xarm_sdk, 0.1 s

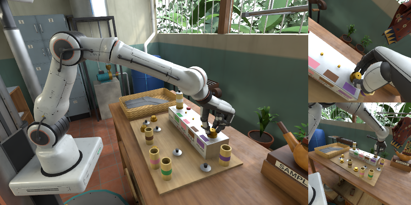R 746 56 134, -1 2 -100, 92 39 0, 22, tips 21 44 177, 34 87 178, 9 88 178, -14 60 80, -31 59 73. Base. Camera 518 -566 568, -3 91 -42, 100 0 -7
arm.set_servo_cartesian([745.7, 56.3, 134.2, 179.9, -0.9, 113.2])
arm.set_gripper_position(138)
arm.move_thumb(21.1, 43.8, 176.8)
arm.move_index(34.1, 86.7, 178.4)
arm.move_middle(9.0, 87.8, 177.7)
arm.move_ring(-14.1, 59.5, 80.1)
arm.move_little(-31.1, 59.5, 72.6)
base.move(0.0, 0.0, 0.0)

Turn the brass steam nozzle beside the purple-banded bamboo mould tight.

arm.set_servo_cartesian([746.2, 56.0, 134.1, 179.8, -0.4, 102.2])
arm.set_gripper_position(46)
arm.move_thumb(23.0, 59.2, 172.4)
arm.move_index(32.6, 79.0, 176.2)
arm.move_middle(8.7, 80.8, 175.1)
arm.move_ring(-14.7, 60.6, 79.9)
arm.move_little(-30.7, 59.8, 72.3)
base.move(-0.1, 0.2, 0.0)
